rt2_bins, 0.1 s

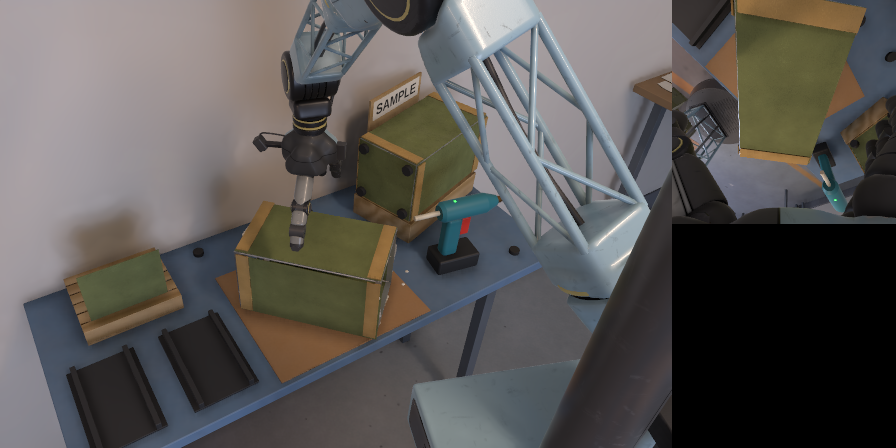R 655 288 241, -4 0 -100, 94 -35 -4, 152, tips 0 -120 156, 30 118 161, 0 119 160, -30 118 160. Base. Camera -243 426 986, 74 -16 -65, -19 -98 3

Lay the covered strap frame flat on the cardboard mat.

0 129 131 130 129 127 125 0 128 128 128 128 128 128 128 128 128 128 128 128 128 128 128
